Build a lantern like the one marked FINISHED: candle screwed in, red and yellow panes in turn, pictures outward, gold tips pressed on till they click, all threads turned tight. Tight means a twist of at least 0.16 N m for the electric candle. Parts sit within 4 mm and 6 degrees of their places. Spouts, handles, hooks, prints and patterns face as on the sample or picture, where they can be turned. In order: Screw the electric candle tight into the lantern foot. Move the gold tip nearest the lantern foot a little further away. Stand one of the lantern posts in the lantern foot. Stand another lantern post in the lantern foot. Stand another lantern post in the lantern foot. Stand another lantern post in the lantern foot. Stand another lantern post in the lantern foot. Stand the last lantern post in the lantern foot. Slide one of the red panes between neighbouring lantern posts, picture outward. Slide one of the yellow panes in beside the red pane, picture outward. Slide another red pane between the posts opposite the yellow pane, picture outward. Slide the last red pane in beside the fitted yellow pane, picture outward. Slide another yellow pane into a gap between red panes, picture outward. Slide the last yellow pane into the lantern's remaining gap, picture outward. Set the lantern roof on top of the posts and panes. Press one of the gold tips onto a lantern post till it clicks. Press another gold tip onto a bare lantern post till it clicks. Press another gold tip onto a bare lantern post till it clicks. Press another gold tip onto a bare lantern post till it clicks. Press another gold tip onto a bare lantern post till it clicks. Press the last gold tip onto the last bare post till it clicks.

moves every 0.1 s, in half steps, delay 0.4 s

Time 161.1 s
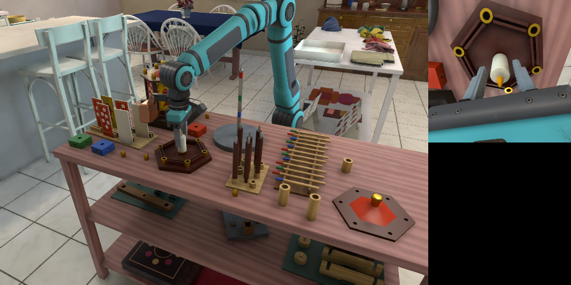C531 R473627469500600500475500403046

R448468495500478500500
R426506492500468500500
R412532491500460500500
R402554489500456500500
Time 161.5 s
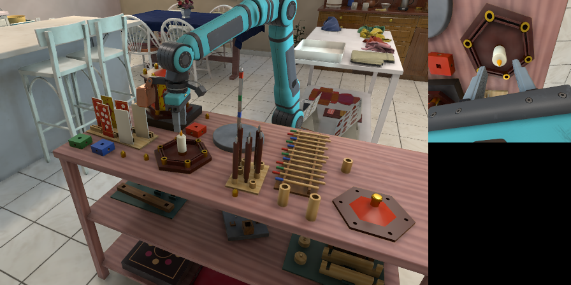C531 R473612469500600500476500403039

R400566488500456500500
R408578490500460502500
R424584492500466502500
R448582495500476502500
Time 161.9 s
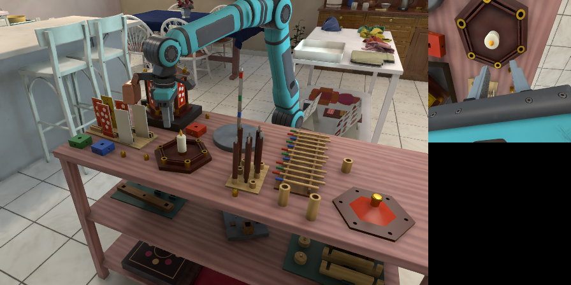C531 R462610468501600500492500400036

R469572499
R488548499500494502500
hold
hold
